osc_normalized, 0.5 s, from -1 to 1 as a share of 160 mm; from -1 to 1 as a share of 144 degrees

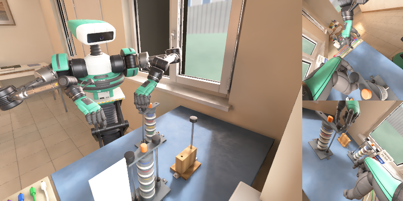R 453 -74 214, 1 -1 -100, 76 64 1, 49, tips 15 3 124, 15 90 125, 6 44 75, -10 40 66, -22 39 59. L 465 146 255, 0 0 -100, -28 96 0, 15, tips 15 -25 124, 15 -66 125, 7 -44 64, -10 -42 56, -22 -41 52. Base. Camera 1095 -56 583, -85 33 -41, 38 92 -5

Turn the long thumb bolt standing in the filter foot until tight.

[0.000, 0.000, 0.000, 0.000, 0.000, 0.000, -0.01, 0.000, 0.000, 0.000, 0.000, 0.000, 0.000, 0.000, 0.000, 0.000, 0.000, 0.000, 0.000, 0.000, 0.000, 0.000, -0.004, 0.003, -0.009, -0.004, 0.000, -0.356, 1.00, 0.000, 0.000, 0.000, 0.000, 0.000, 0.000, 0.000, -0.006, -0.003, 0.000, 0.000, 0.000, 0.000, 0.000, 0.000, 0.000, 0.000, 0.000]
